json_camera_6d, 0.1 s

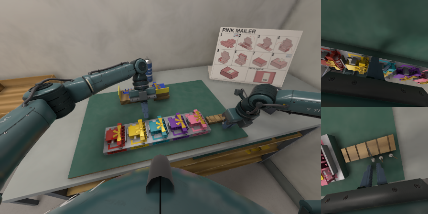R 298 83 537, -5 55 83, 98 -13 14, 13. L -65 37 546, 12 96 26, 97 -17 16, 0. Base. Head 0 46. Camera 1308, 0 -70 -72
{"right": {"position": [0.298, 0.083, 0.537], "rotation": [-0.184, -0.825, 0.533, 0.982, -0.127, 0.142], "gripper": 0.013}, "left": {"position": [-0.065, 0.037, 0.546], "rotation": [-0.193, -0.233, 0.953, 0.973, -0.169, 0.156], "gripper": 0.000}, "base": [0.000, 0.000, 0.000], "head": [-0.001, 0.800]}

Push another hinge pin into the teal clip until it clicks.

{"right": {"position": [0.297, 0.081, 0.545], "rotation": [-0.183, -0.831, 0.525, 0.982, -0.127, 0.142], "gripper": 0.013}, "left": {"position": [-0.065, 0.037, 0.546], "rotation": [-0.193, -0.232, 0.953, 0.973, -0.169, 0.156], "gripper": 0.000}, "base": [0.000, 0.000, 0.000], "head": [0.000, 0.800]}
